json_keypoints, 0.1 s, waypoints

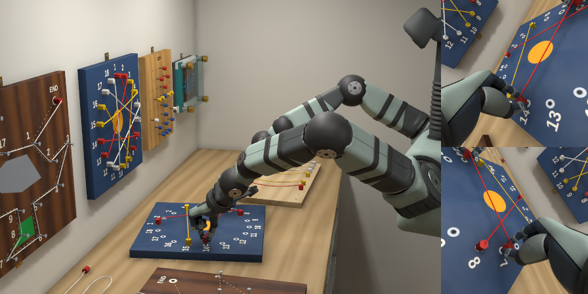R 601 87 866, 1 9 -100, 76 65 6, 2, tips 12 29 104, 14 49 106, 6 38 52, -9 36 47. L 552 317 868, 4 -7 -100, -99 14 -5, 2, tips 12 -29 105, 13 -49 106, 6 -38 53, -8 -36 47. Base. Camera -120 1492 1482, 45 -85 -27, -88 -47 -1
{"right": {"points": [600.1, 76.5, 985.4, 593.1, 79.8, 865.2, 609.7, 93.8, 866.5], "thumb": [12.3, 29.4, 104.2], "index": [13.9, 49.4, 105.6], "middle": [5.7, 38.1, 52.3], "ring": [-9.1, 35.9, 47.2]}, "left": {"points": [546.8, 324.7, 987.4, 540.7, 318.2, 867.3, 562.4, 315.1, 868.3], "thumb": [12.1, -28.7, 104.6], "index": [13.2, -48.7, 106.1], "middle": [5.5, -37.9, 52.8], "ring": [-8.4, -36.1, 46.7]}, "base": [0.0, 0.0, 0.000]}

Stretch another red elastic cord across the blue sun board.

{"right": {"points": [599.1, 76.3, 979.4, 592.7, 79.9, 859.2, 607.9, 92.9, 860.4], "thumb": [14.2, 43.7, 99.3], "index": [15.3, 35.9, 100.3], "middle": [5.7, 38.1, 52.2], "ring": [-9.1, 36.0, 47.2]}, "left": {"points": [546.7, 323.9, 983.8, 540.5, 318.4, 863.7, 560.3, 315.5, 864.5], "thumb": [14.1, -44.4, 99.4], "index": [16.0, -32.3, 99.8], "middle": [5.5, -37.9, 52.7], "ring": [-8.3, -35.2, 47.5]}, "base": [0.0, -0.4, 0.000]}
